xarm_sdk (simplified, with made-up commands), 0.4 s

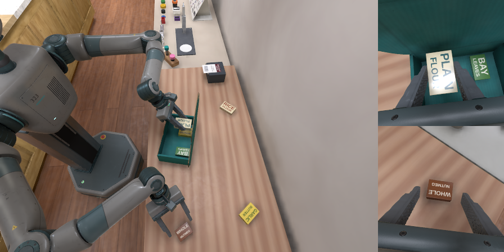R 753 -389 67, 40 -43 -81, -73 -69 0, 86. L 695 51 120, 53 0 -85, 0 -100 0, 52. Base. Camera 791 -406 878, -7 51 -86, 99 15 0
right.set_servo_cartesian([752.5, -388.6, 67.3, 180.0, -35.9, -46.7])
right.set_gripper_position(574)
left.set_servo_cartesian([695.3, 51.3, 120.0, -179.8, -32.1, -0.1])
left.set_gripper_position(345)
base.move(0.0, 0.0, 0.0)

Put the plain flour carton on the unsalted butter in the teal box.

right.set_servo_cartesian([752.5, -388.7, 67.4, 180.0, -35.8, -46.7])
left.set_servo_cartesian([699.3, 54.8, 88.5, -179.7, -32.1, -0.1])
left.set_gripper_position(314)
